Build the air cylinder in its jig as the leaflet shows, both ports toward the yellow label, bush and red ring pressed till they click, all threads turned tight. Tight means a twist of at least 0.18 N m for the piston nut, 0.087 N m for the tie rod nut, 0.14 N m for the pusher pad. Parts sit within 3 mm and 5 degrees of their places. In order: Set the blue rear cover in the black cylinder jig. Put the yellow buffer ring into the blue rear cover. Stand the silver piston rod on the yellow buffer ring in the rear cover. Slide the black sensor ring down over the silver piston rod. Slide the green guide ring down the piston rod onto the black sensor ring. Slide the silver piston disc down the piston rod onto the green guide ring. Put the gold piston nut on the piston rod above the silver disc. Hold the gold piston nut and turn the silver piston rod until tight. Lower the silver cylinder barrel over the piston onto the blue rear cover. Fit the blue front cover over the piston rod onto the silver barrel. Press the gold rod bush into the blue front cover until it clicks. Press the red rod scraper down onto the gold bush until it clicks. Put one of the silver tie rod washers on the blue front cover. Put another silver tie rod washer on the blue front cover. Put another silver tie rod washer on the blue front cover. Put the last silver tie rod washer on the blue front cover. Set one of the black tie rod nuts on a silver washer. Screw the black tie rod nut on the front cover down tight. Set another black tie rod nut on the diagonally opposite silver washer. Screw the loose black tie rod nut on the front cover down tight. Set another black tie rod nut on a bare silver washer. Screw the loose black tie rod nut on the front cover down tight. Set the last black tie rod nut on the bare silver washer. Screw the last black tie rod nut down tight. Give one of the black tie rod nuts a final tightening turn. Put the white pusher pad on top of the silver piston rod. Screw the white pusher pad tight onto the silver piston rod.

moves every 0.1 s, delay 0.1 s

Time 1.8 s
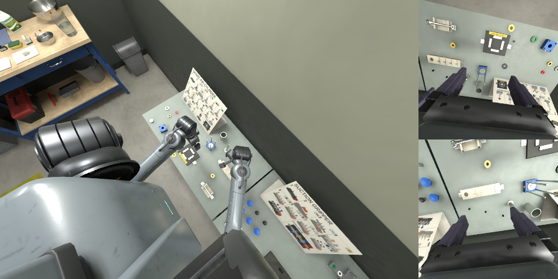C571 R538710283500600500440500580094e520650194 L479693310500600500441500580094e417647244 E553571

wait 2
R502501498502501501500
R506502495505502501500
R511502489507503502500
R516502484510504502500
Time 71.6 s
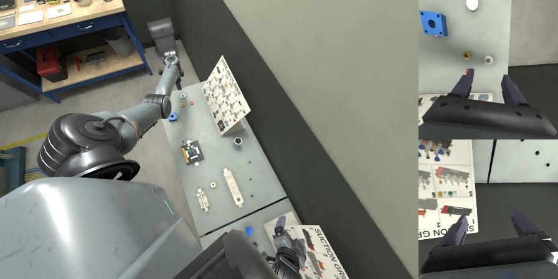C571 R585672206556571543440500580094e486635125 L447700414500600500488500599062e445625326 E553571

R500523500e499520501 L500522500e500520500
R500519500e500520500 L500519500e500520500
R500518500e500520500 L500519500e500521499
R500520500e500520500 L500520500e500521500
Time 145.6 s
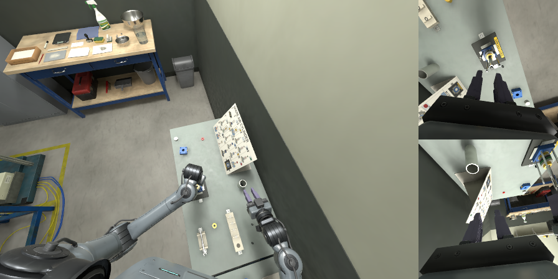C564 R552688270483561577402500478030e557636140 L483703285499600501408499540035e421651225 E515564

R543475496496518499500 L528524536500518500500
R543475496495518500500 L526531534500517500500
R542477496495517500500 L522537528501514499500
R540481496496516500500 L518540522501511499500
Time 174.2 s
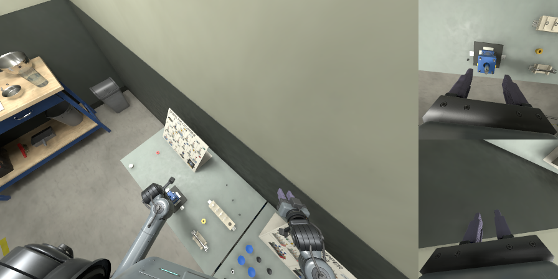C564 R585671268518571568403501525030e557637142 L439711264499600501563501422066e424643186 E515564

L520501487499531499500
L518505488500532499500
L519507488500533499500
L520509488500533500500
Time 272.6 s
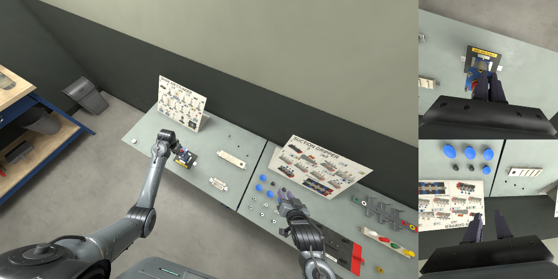C563 R586671266518571568403501526030e558637140 L448708328500600500415500553009e436650238 E515564

L497500504500559501500
L498500505500558501500
L499500505500558500500
L499500505500558500500
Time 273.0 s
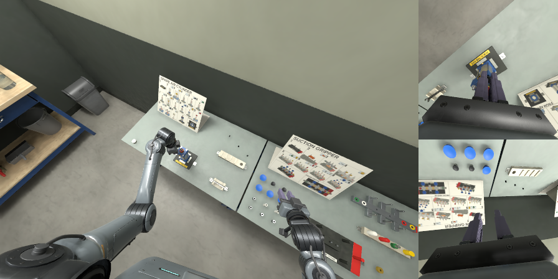C563 R586671266518571568403501526030e558637140 L447708329500600500489500599009e435649242 E515564

L501500505500558500500
L501500504500558500500
L502500504501558500500
L503500503501554500500
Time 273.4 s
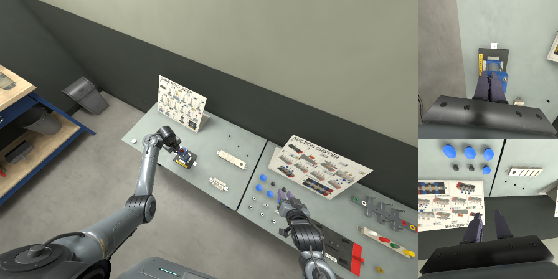C563 R586671266518571568403501526030e558637140 L448708331500600500570500571009e435647250 E515564

L502500502500534500500
L500500501e500499502
L499500501500501500500
hold
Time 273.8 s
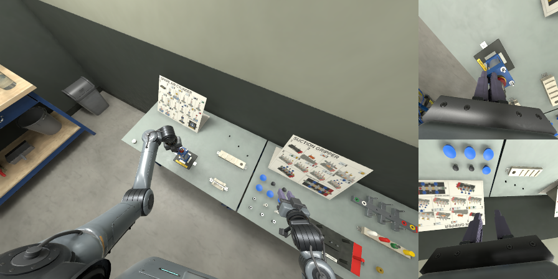C563 R586671266518571568403501526030e558637140 L448708332500600500597500526009e433646254 E515564

hold
hold
L500500500500500501510
L500500500500500500504
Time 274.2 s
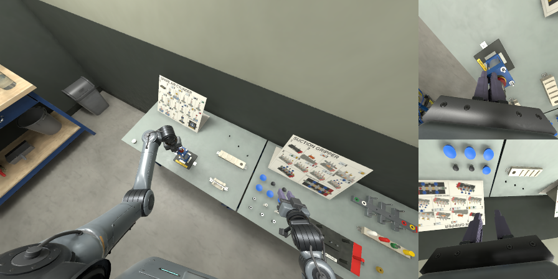C563 R586671266518571568403501526030e558637140 L448708332500600500597500526009e433646254 E515564

hold
hold
hold
L500500500
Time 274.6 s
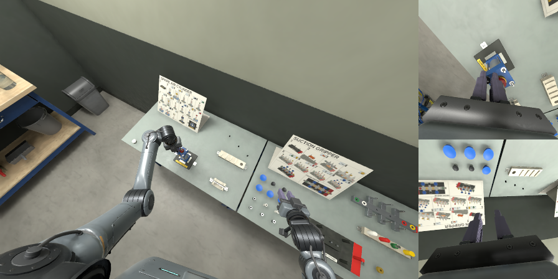C563 R586671266518571568403501526030e558637140 L448708332501600500597500526013e433646254 E515564

L499500500500496500500
L497500501500475501500
L496500500500453501500
L496500497500443500500
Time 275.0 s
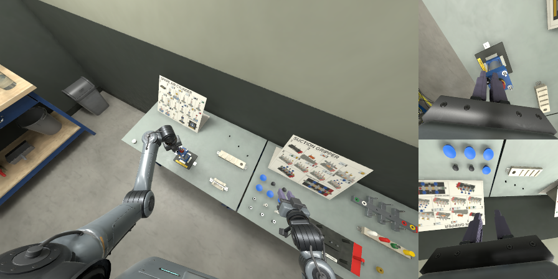C563 R586671266518571568403501526030e558637140 L447708332500600499586500551013e433646253 E515564

L496500496501442500500
L497500495501442500500
L499500494500442500500
L500500494500442500500
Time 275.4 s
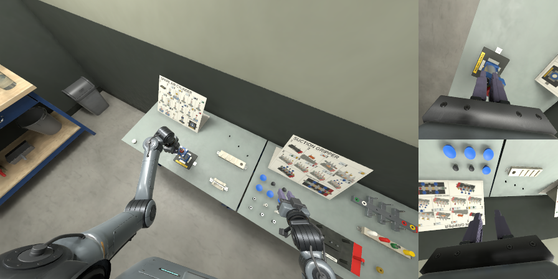C563 R586671266518571568403501526030e558637140 L446708330501600500515500599013e435649245 E515564

L501500494500442501500
L503501494500442500500
L504500496500442500500
L505500496500441500500
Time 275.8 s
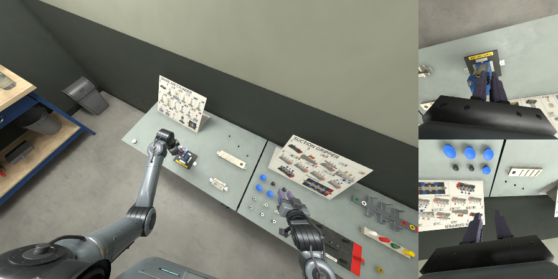C563 R586671266518571568403501526030e558637140 L447708328500600500432500573013e435650239 E515564

L505500498500441500500
L505501500500442500500
L505500502500446501495
L503499502500467500500
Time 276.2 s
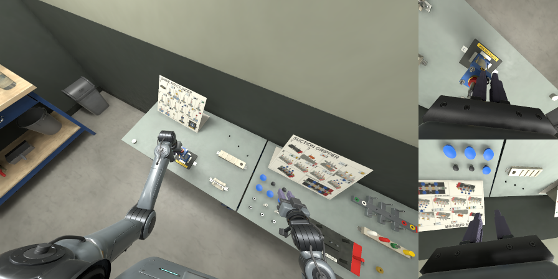C563 R586671266518571568403501526030e558637140 L449708327500600500400500493013e435651237 E515564

L500500501500489500500
hold
hold
L499500500500500500500
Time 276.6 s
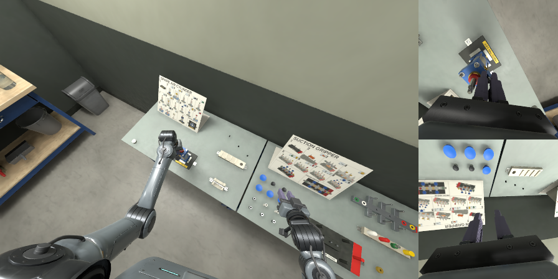C563 R586671266518571568403501526030e558637140 L450708327500600500403500474010e435650238 E515564

L499500500500504500497
L498500500500525500500
L496500500500547500500
L495500501500557500500
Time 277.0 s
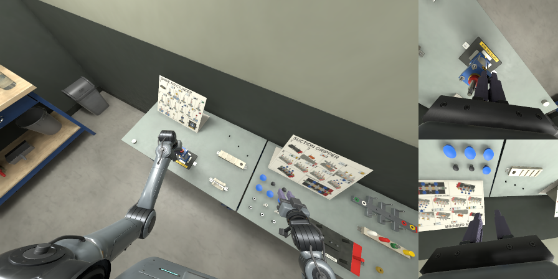C563 R586671266518571568403501526030e558637140 L449708327500600500400500500009e435651238 E515564

L495500502500559500500
L496500503500559500500
L496500504500559500500
L497500505501559500500
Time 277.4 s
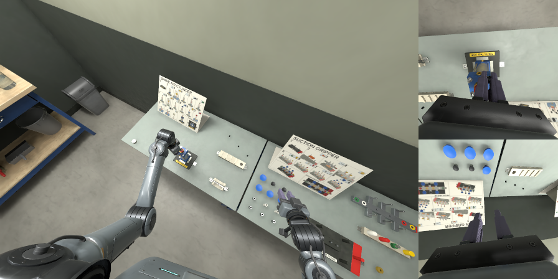C563 R586671266518571568403501526030e558637140 L447708328501600500437501578009e436650239 E515564

L498500505501559501500
L499500505500559501500
L500500505500558500500
L501500505500558500500
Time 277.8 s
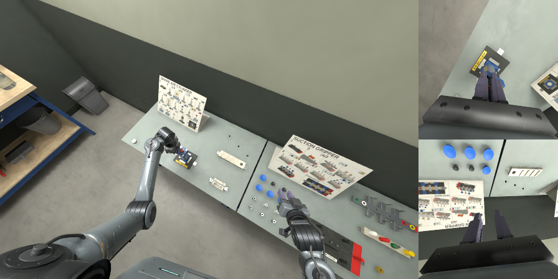C563 R586671266518571568403501526030e558637140 L447708330500600500522500598009e435649244 E515564

L502500504500559500500
L503500503500559500500
L503500503500555500504
L502500501500534500500
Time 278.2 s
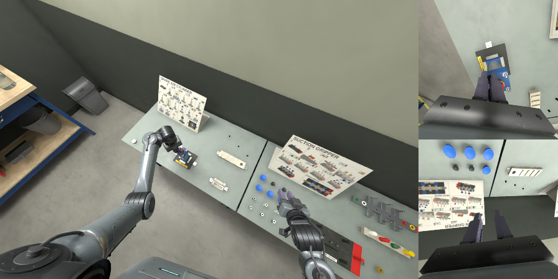C563 R586671266518571568403501526030e558637140 L448708332500600500589500545009e434647251 E515564

L500500500500512500500
hold
L500500501500496500500
L498500501500475500500
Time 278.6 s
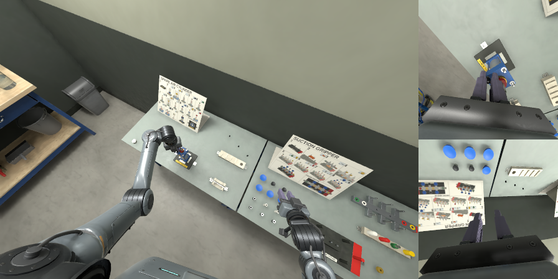C563 R586671266518571568403501526030e558637140 L448708332500600499596500527013e432645254 E515564

L495500500500453500500
L495500497500443500500
L497500496501441500500
L497500494500441501500
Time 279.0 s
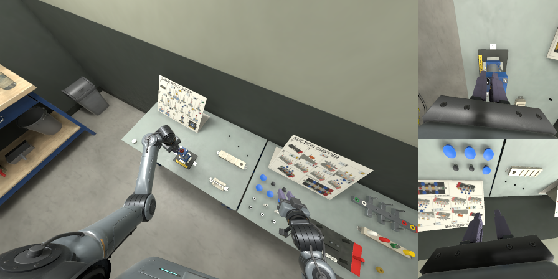C563 R586671266518571568403501526030e558637140 L446708332501600500556500583013e434647250 E515564

L499500493500442501500
L501500494500442500500
L501500495500442500500
L502500495500442500500
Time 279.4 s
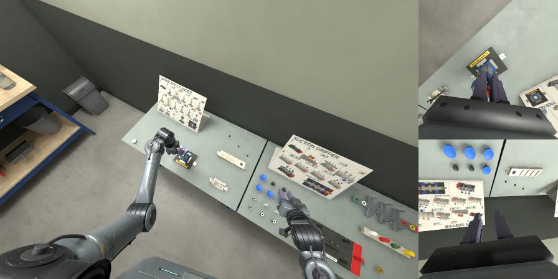C563 R586671266518571568403501526030e558637140 L446708329501600500470501595013e436650242 E515564

L504500495500442501500
L505500496500442501500
L505500498501441500500
L505500501500441500500
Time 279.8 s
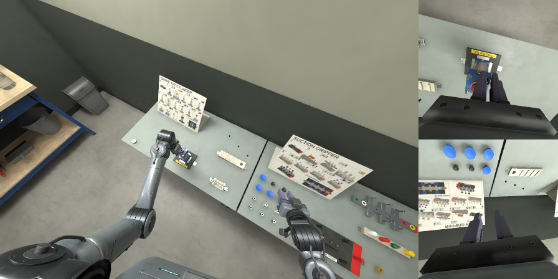C563 R586671266518571568403501526030e558637140 L448708327500600500407500536013e435651238 E515564

L505501502500446500495
L503500503500467500500
L501500500500489500500
hold
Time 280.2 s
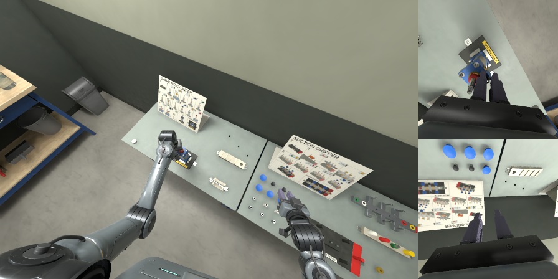C563 R586671266518571568403501526030e558637140 L450708327500600500403500474010e435650238 E515564

L499500500500504500500
L497500500500525500500
L496500500500548500497
L495500501500557500500
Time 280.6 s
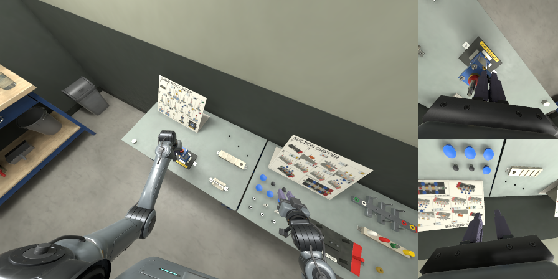C563 R586671266518571568403501526030e558637140 L449708327500600500400500499009e435651238 E515564

L495500502500559501500
L495500503500559501500
L496500504500559500500
L497500504500559500500
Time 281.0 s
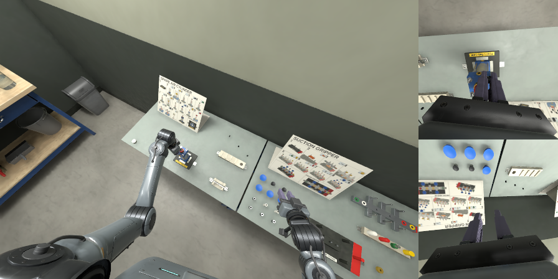C563 R586671266518571568403501526030e558637140 L447708328500600500437500578009e435650239 E515564

L498500504500558500500
L499500505500558500500
L500500505501559500500
L501500505501559500500
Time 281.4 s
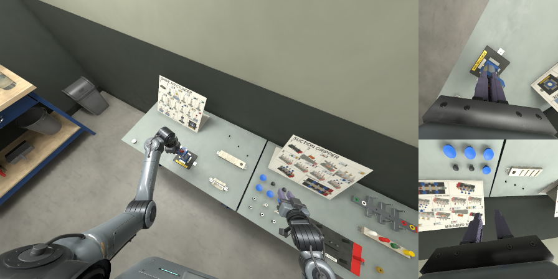C563 R586671266518571568403501526030e558637140 L447708330500600500522500598009e435649244 E515564

L502500504500558500500
L503500504500558500500e495494516
L503500503500555500500
L502500502500534500500
